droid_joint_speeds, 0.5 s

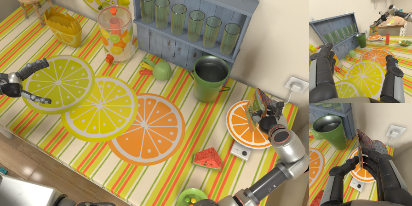R joints 39 68 6 50 -94 75 -142, 609 -756 255, 80 14 -59, 20 -98 4, 2, tips 0 -11 145, 23 9 146, 0 9 146, -23 9 146. L joints 36 31 -15 124 -100 58 -121, 499 63 335, 44 -89 -10, -86 -39 -32, 126, tips 0 76 145, 23 -74 147, 0 -74 147, -23 -74 147. Torso joints 586. Base. Camera 16 -477 1174, 50 13 -86, 24 -97 0

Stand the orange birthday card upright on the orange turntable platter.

[-0.08, -0.11, 0.09, -0.12, -0.05, -0.11, -0.13, 1.00, 0.000, 0.000, 0.000, 0.000, 0.000, 0.000, 0.000, 0.000, 0.000, 0.000, 0.000, 0.000, -0.01, 0.00, 0.00, 0.00, 0.00, 0.00, 0.00, 0.00, 0.000, 0.000, 0.000, 0.000, 0.000, 0.000, 0.000, 0.000, 0.000, 0.000, 0.000, 0.000, 0.002, 0.000, 0.000, 0.000]
